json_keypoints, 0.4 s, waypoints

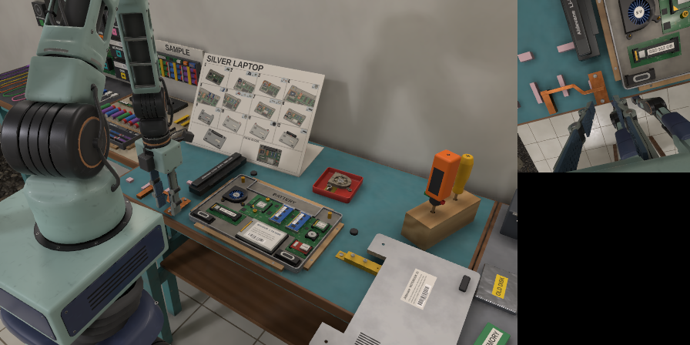R 338 123 43, 0 1 -100, -11 -99 -1, 42. Base. Camera -277 -503 709, 72 41 -56, 49 -87 -2
{"arm": {"points": [337.3, 122.7, 162.8, 341.1, 154.2, 43.0, 334.3, 92.7, 42.6]}, "base": [0.0, 0.0, 0.000]}

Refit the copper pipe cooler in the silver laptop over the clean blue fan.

{"arm": {"points": [333.3, 125.7, 147.9, 337.1, 157.0, 28.1, 330.3, 95.4, 27.8]}}
